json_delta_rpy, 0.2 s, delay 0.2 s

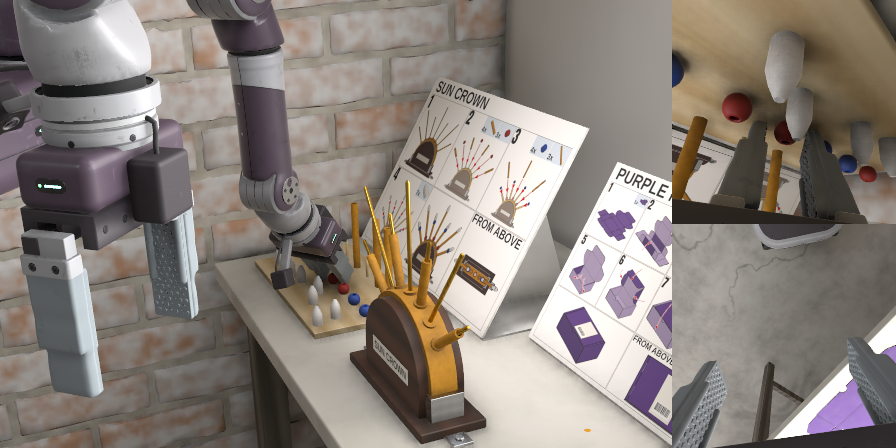R 334 -104 1074, 0 0 -100, 0 100 0, 94. L 141 647 789, 11 63 -77, -98 17 0, 28. Base. Camera 653 -516 1317, -37 86 -34, 92 38 -5

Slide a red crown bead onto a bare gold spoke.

{"left": {"grip": 0.13}}
